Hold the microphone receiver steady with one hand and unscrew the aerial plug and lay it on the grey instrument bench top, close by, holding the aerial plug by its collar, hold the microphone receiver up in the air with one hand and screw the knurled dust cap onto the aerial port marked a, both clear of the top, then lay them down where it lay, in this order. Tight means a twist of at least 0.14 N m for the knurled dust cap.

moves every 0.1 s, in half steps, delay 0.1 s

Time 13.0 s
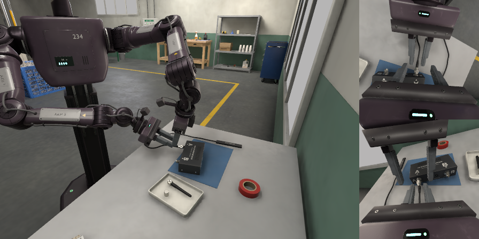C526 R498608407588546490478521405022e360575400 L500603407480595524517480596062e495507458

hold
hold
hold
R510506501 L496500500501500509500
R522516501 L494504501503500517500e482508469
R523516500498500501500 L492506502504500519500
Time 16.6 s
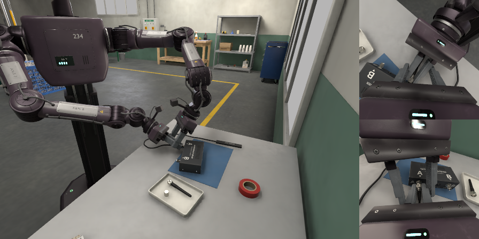C526 R506613407584546472483473405014e374567401 L496611410450585485477504597053e506517486

hold
R501498495
L493496500
hold
hold
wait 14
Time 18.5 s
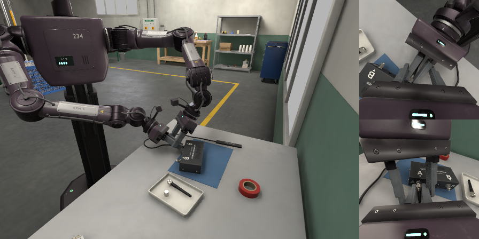C526 R505613407584547472484472405014e374567401 L496610410449585484477504597053e506517487

L493496500506488503525
hold
hold
hold
hold
hold
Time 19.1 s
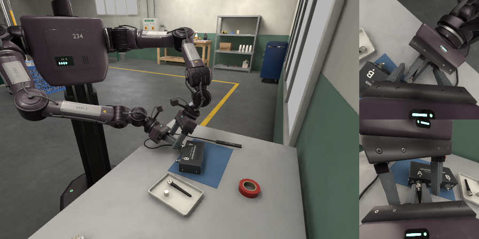C526 R506613407583545466478469407014e376566402 L495610410449584484473502596078e506517487

L503492501504496495500
L516482500505498485500
L527472498505498476500
L530470499506498474500
L531476494511488475500
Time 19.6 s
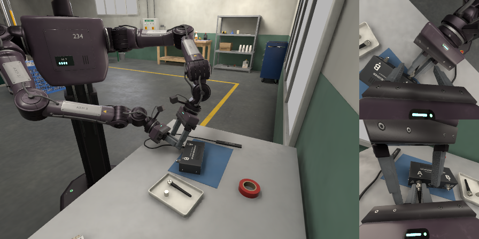C526 R506613407583545466478469407014e376566402 L500606410460591486471502596078e506514487

L527486479515468478500
L526494469517448481526
L527500463518436483500
L526502462519430484500
L525502460519430484500
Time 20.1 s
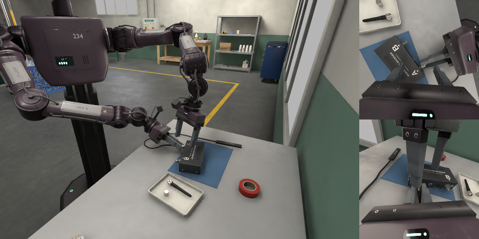C526 R506613407583545466479469407014e376566402 L509604402483598489433497575078e505512481

L524502461519430484500
L525500463518430483500e467500420
L519500473514442485500e469504430
L506496487507470492500e482504462
Re500504504 Le492504486
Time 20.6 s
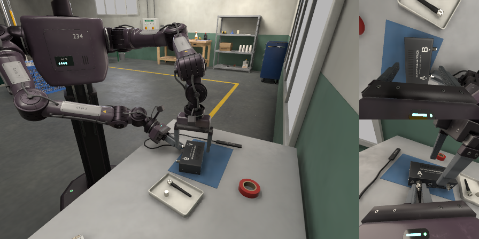C526 R506613406583545466479469407014e376566402 L515605393500600500403500523104e498513463

hold
L498498501500502500500
L497496499
hold
L498504501
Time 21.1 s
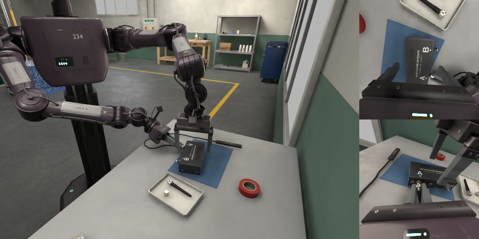C526 R506613406582545465478469408014e376567403 L515605393500600500403500523104e498513462

L502520499
L502530496
L501530497
L499528503
L498528504
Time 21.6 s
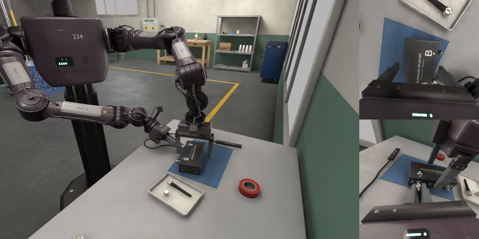C526 R506613406582545465478469408014e376567403 L516612392500600501403500523104e497517459

L497522502
L497510502
L497500502
hold
R497498502500498500510 L497496502498500501460
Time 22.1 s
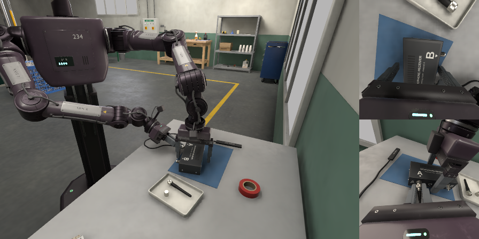C526 R506613406582545465478469408014e376567403 L516616392500600500403500523104e497519459

R497498502500498500509 L497498502500500500460
L497498502500500500460
hold
L497498502500500500460
L498498501500500500460
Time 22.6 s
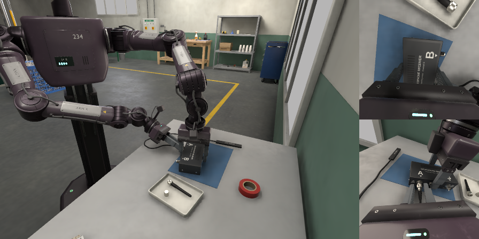C526 R506613407583545466479469407023e376567402 L516616392500600500403500523075e497519459

L498498501500500500490
L498498501500500500490
R498488501 L498488501500500500490
R498470501 L498472501
R496458500 L497456502
R496454500 L495446503
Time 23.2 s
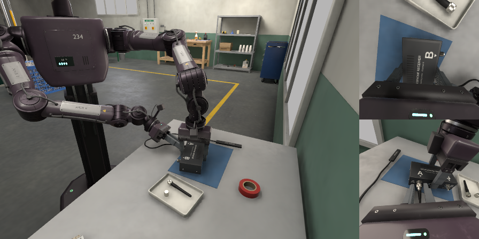C526 R506611407583545466479469407023e375566401 L516614392500600500403500523075e497518459

R497454502 L496446500
R498454501 L497450502e495472496
R498464501 L497462502e493474492
R497482502
R496494500 L497492502
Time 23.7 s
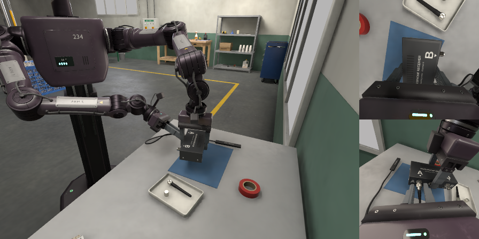C526 R506599407583545466479469407023e375564398 L516602392500600500403500523075e497511461

hold
hold
hold
R497498502499500498497
R497498502499500498497
